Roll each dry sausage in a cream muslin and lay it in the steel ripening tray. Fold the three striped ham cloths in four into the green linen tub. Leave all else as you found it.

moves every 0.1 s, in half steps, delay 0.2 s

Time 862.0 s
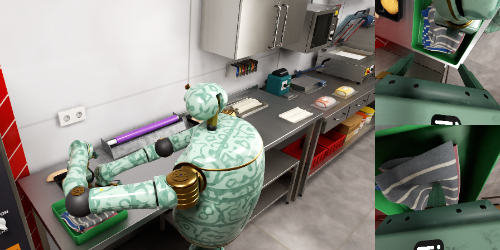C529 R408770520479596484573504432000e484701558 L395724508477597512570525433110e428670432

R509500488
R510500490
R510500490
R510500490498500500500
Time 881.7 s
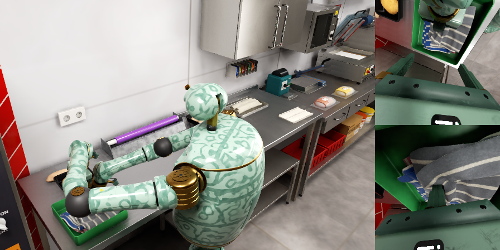C529 R396769530465593490571520433000e482699556 L395724508477597512570525433110e428671432

R492500509504500503500
R492498507504500503500
R492498509504500503500
R492498509
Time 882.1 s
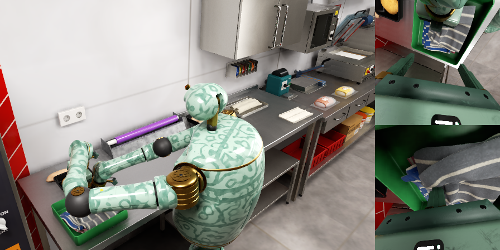C529 R394770532463593491571522433000e482698554 L395724508477597512570525433110e428671432

R494500507502500502500
R495500505
R497500504502500502500
hold
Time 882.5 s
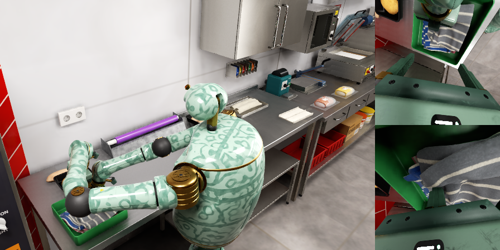C529 R393769533462592493571524433000e481697552 L395724508477597512570525433110e428671432

R502500500
hold
hold
R497498504504500503500
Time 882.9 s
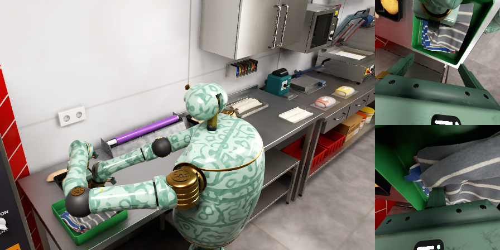C529 R392769534461592494570525434000e481697552 L395724508477597512570525433110e428671432

R494496507507500504500
R492494509507500506500
R492492507507500506500
R496492507505500503500
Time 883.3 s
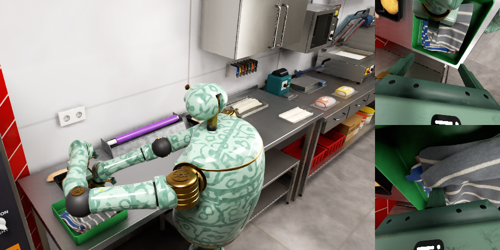C529 R392769535460591496570528434000e481697552 L395724508477597512570525433110e428671432

R497490505504500503500
R499488506
R501486504502500502500
R501488504
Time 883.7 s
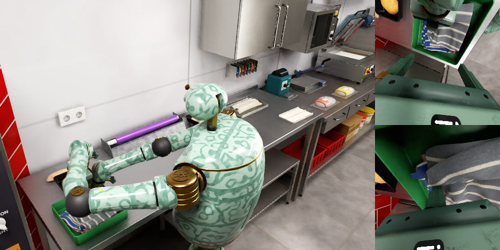C529 R391768536457590499569532435000e481697553 L395724508477597512570525433110e428671432

R504488503502500500510
R505478503500500498508e497492524
R507468504499500496500
R511462504497500495507
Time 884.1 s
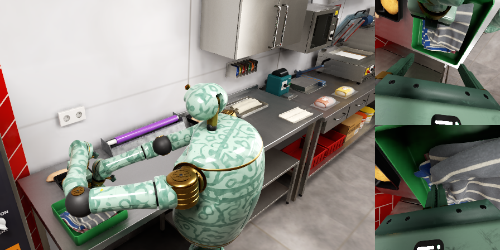C529 R391765537456590500569533436010e482697557 L395724508477597512570525433110e428671432

R517462506497500493515
R519462508499502494500
R520462510499502494518
R524466511497500493500
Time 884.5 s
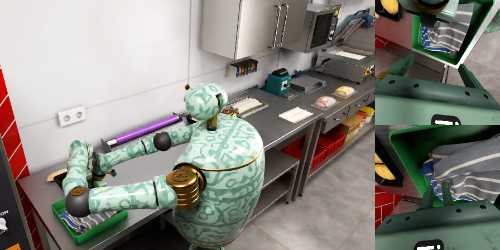C529 R393758538459591499570530435021e481695564 L395724508477597512570525433110e428671432

R528470514496500491517
R530472514496500491500
R532474515496502491514
R532478515496500491500
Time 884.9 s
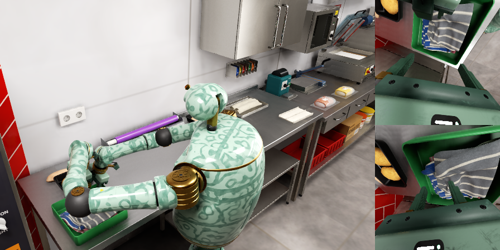C529 R397752540463593498571527435053e483694572 L395724508477597512570525433110e428671432

R528482514497500493500
R516490510499500496500
R507496504
hold
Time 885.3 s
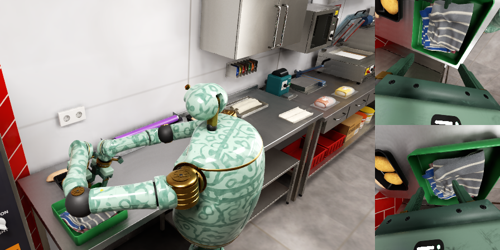C529 R404747543469595496572521434070e485694579 L395724508477597512570525433110e428671432

hold
R511488498500500500504 L507496497
R521476498500500500510 L514494493
R527466498500500502500 L519492490502500500500
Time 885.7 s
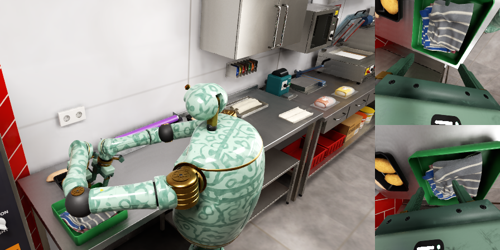C529 R404746544470595496572520433070e485694580 L395724508477597512570525433110e428671432

R531464498502500502506 L519492488
R535462497 L519492488502502502500
R538464496500500500508e510482533 L521492488502502502500
R542462496500500500500 L523490486
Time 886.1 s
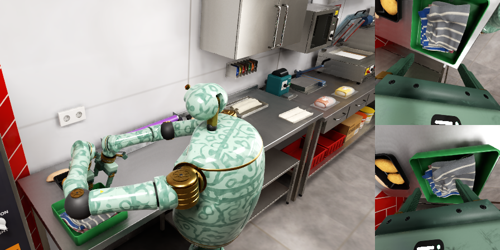C529 R409740543469595496572521433086e487693585 L398723506477596513570526433110e429670429

R544462495502500500506 L523490486502500500500
R546466493502500500500 L524490485
R549468492502500500503 L524492485502500500500
R551470492502500500500 L524492485502500502500
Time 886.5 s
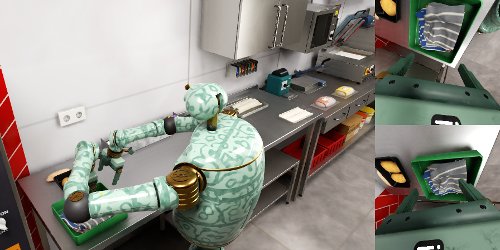C529 R418733542468595497571522434100e489689592 L402721504476596514569527433110e429670424

R553472493502500502500 L524494483
R551474492504500503500 L524494483502500500500
R551476490504500501504 L524494485502500500500
R551478488504500501500 L522494484
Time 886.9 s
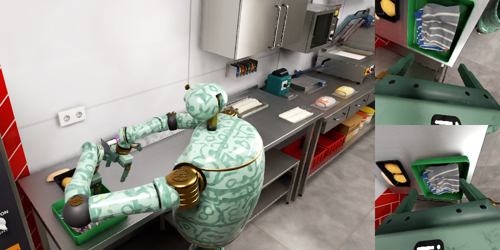C529 R428726541466594498571524434103e491686597 L407719500474595515569529433110e431669420

R551480490 L520494484
R549482490502500500500 L519496486502500502500
R545484491502500500503 L519496488
R541488490502500502500 L517496487
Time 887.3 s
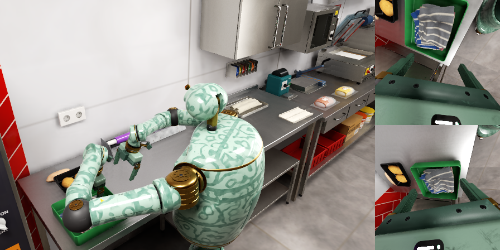C529 R437722539464593500570527434107e492681601 L411718497474595516569530434110e432669416

R537492491504500503500 L513496488
R524496495502500500500e498496498 L509498494
hold
hold
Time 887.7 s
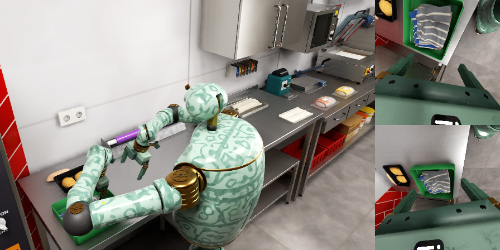C529 R446719537463593501570529435110e493678602 L415718495473595517568531434110e433669413

L500500500
hold
hold
hold
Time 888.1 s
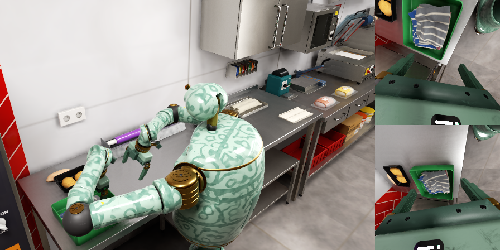C529 R447719537463593502570529435110e493678602 L415718494473595517568531434110e433669412

hold
hold
hold
hold
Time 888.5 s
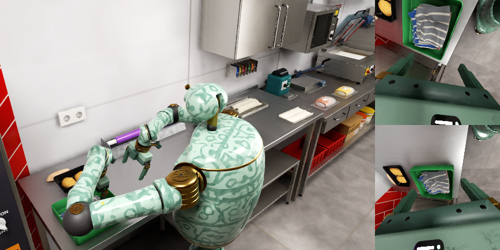C529 R448719537463593502570529435110e493678602 L415718494473595517568531434110e433669412

hold
hold
hold
hold
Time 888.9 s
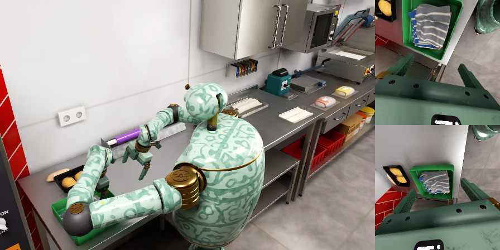C529 R447719537463593502570529435110e493678602 L415718494473595517568531434110e433669412

done
